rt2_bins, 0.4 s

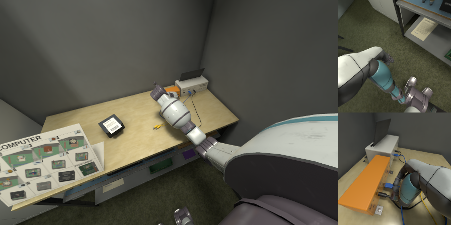R 745 -400 841, 41 -7 -91, -22 -98 -3, 0, tips 24 46 134, 28 66 136, 9 55 83. L 138 238 651, -18 -44 -88, -40 -79 47, 119, tips 21 14 152, 30 -130 154, 6 -130 154. Base. Head -31 49. Camera 149 -40 1496, 56 -33 -76, -51 -86 0

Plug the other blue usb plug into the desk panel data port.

0 131 128 127 128 128 128 255 128 128 128 128 128 128 128 128 128 128 128 128 128 128 128 0 128 128 128 128 128 128 128 128 128 128 128 128 128 128
